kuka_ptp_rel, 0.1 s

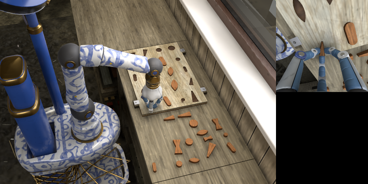R joints -24 -7 -34 118 -4 69 43, 367 -70 833, -1 0 -100, 64 -77 0, 14, tips 0 -13 147, 12 8 147, -14 8 147. Torso joints 273. Base. Camera 90 -921 1943, 16 64 -75, 97 -25 0

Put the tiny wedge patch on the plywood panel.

PTP_REL {A1 0.01, A2 0.03, A3 -0.01, A4 -0.05, A5 0.02, A6 0.03, A7 -0.03}
GRIP(17.7)
SET_thumb({thumb_x 0.0, thumb_y -2.4, thumb_z 0.2})
SET_index({index_x 1.4, index_y 0.7, index_z -0.7})
SET_middle({middle_x -1.2, middle_y 1.5, middle_z -0.6})
